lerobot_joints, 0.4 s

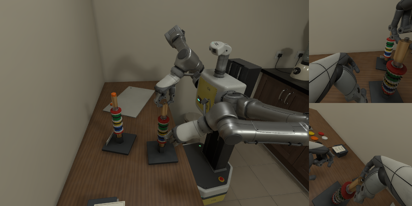R joints 141 20 -89 94 101 -70 93, 496 251 323, 0 0 -100, 98 21 0, 10, tips 17 33 122, 19 69 123, 7 49 68, -11 47 60. L joints 89 119 -84 118 -63 43 -147, 479 372 230, 8 -49 -87, -99 -16 0, 32, tips 14 -17 123, 16 -84 124, 7 -47 80, -11 -43 71. Torso joints 562. Base. Camera 691 834 710, -21 -83 -52, -97 23 2
{"right_j1.pos": 140.5, "right_j2.pos": 19.8, "right_j3.pos": -89.2, "right_j4.pos": 93.7, "right_j5.pos": 100.7, "right_j6.pos": -69.9, "right_j7.pos": 92.6, "right_grip.pos": 9, "right_thumb_x.pos": 16.8, "right_thumb_y.pos": 32.8, "right_thumb_z.pos": 121.8, "right_index_x.pos": 18.8, "right_index_y.pos": 69.0, "right_index_z.pos": 123.2, "right_middle_x.pos": 6.7, "right_middle_y.pos": 48.6, "right_middle_z.pos": 67.7, "right_ring_x.pos": -10.6, "right_ring_y.pos": 46.6, "right_ring_z.pos": 60.4, "left_j1.pos": 88.6, "left_j2.pos": 118.9, "left_j3.pos": -83.9, "left_j4.pos": 118.1, "left_j5.pos": -63.4, "left_j6.pos": 43.4, "left_j7.pos": -147.2, "left_grip.pos": 30, "left_thumb_x.pos": 14.2, "left_thumb_y.pos": -17.4, "left_thumb_z.pos": 122.9, "left_index_x.pos": 16.1, "left_index_y.pos": -83.5, "left_index_z.pos": 124.4, "left_middle_x.pos": 6.8, "left_middle_y.pos": -46.9, "left_middle_z.pos": 79.7, "left_ring_x.pos": -10.7, "left_ring_y.pos": -43.4, "left_ring_z.pos": 70.9, "t1.pos": 562.1, "forward.pos": 0.0, "left.pos": 0.0, "turn_left.pos": 0.0}

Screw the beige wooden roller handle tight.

{"right_j1.pos": 138.5, "right_j2.pos": 21.6, "right_j3.pos": -87.9, "right_j4.pos": 95.6, "right_j5.pos": 98.8, "right_j6.pos": -66.9, "right_j7.pos": 87.4, "right_grip.pos": 11, "right_thumb_x.pos": 16.8, "right_thumb_y.pos": 32.2, "right_thumb_z.pos": 122.3, "right_index_x.pos": 18.8, "right_index_y.pos": 70.1, "right_index_z.pos": 123.2, "right_middle_x.pos": 6.7, "right_middle_y.pos": 48.1, "right_middle_z.pos": 67.5, "right_ring_x.pos": -10.6, "right_ring_y.pos": 46.6, "right_ring_z.pos": 60.4, "left_j1.pos": 88.6, "left_j2.pos": 118.9, "left_j3.pos": -83.8, "left_j4.pos": 118.1, "left_j5.pos": -63.5, "left_j6.pos": 43.4, "left_j7.pos": -147.1, "left_grip.pos": 30, "left_thumb_x.pos": 14.2, "left_thumb_y.pos": -16.7, "left_thumb_z.pos": 123.1, "left_index_x.pos": 16.1, "left_index_y.pos": -84.0, "left_index_z.pos": 123.7, "left_middle_x.pos": 6.8, "left_middle_y.pos": -46.7, "left_middle_z.pos": 79.3, "left_ring_x.pos": -10.7, "left_ring_y.pos": -43.0, "left_ring_z.pos": 70.7, "t1.pos": 561.9, "forward.pos": 0.1, "left.pos": -0.1, "turn_left.pos": 0.0}
